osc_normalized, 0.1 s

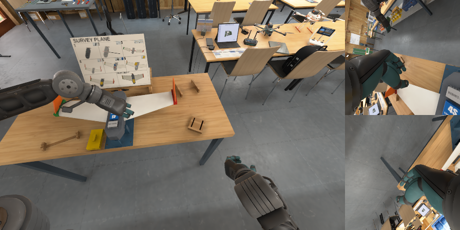R 478 -138 192, 75 -45 -48, 0 73 -69, 33, tips 15 23 124, 21 71 126, 4 71 126, -12 71 121. L 403 397 262, 46 18 -87, -12 98 14, 28, tips 15 -25 124, 24 -68 126, 6 -68 125, -10 -40 66. Base. Head 31 55. Camera 221 38 721, 49 30 -82, 52 -85 0

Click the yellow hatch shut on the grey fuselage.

[0.000, 0.000, 0.000, 0.000, 0.000, 0.000, 0.30, 0.000, 0.000, 0.000, 0.000, 0.000, 0.000, 0.000, 0.000, 0.000, 0.000, 0.000, 0.000, -0.080, 0.101, -0.067, -0.042, 0.039, 0.078, 0.42, 0.000, 0.000, 0.000, 0.000, 0.000, 0.000, 0.000, 0.000, 0.000, 0.000, 0.000, 0.000, 0.000, 0.000, 0.000, 0.000, 0.000]
